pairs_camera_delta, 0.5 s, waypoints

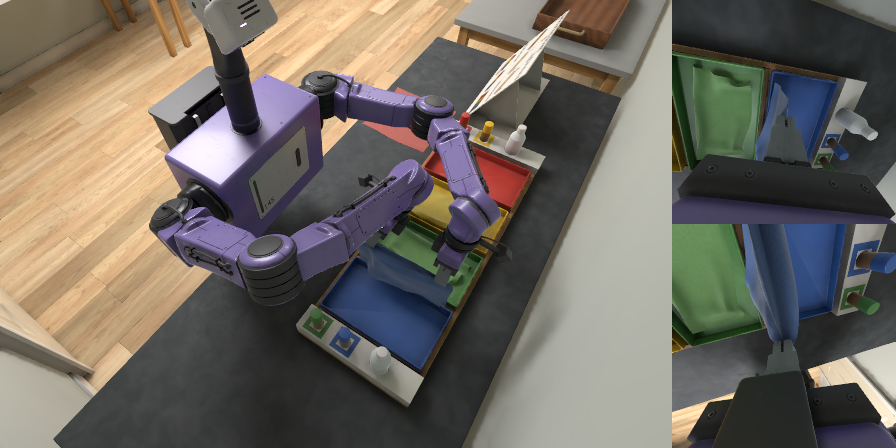R 87 36 961, -29 57 77, -52 58 -63, 2. L 239 122 899, -10 70 71, -56 55 -62, 2. Base. Camera 1800, -3 -56 -83

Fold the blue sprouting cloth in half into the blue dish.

R: position x=+3 y=-7 z=-1 rotation rx=+0.1 ry=+0.0 rz=+0.1 grip=-2 | L: position x=+4 y=-8 z=-2 rotation rx=+0.3 ry=+0.2 rz=+0.1 grip=-2 | base forward=+0 left=+0 turn_left=+0.0
